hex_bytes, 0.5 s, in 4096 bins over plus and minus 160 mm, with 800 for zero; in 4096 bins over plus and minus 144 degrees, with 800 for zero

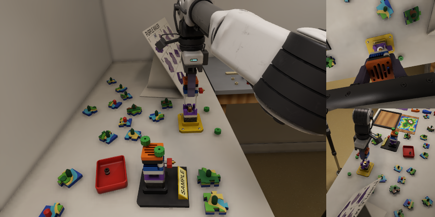R 68 258 541, -1 100 1, 0 -1 100, 42. Base. Camera 386, -3 51 86, 100 5 0

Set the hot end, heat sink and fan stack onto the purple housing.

7BD7FF80A800800800A47800800800
